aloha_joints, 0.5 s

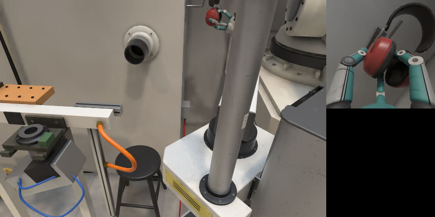R joints 60 208 197 105 -90 -1, 655 -613 1221, 83 48 28, 49 -87 3, 59, tips 0 -43 154, 29 18 147, -31 17 147. Torso joints 658. Camera -269 490 1495, 67 -51 -54, -62 -79 -1
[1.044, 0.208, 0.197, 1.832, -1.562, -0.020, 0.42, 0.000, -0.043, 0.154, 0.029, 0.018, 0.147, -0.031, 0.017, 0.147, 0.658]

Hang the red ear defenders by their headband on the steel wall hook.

[1.023, 0.218, 0.207, 1.841, -1.643, -0.011, 0.31, 0.000, -0.023, 0.152, 0.024, 0.005, 0.144, -0.023, 0.004, 0.143, 0.658]
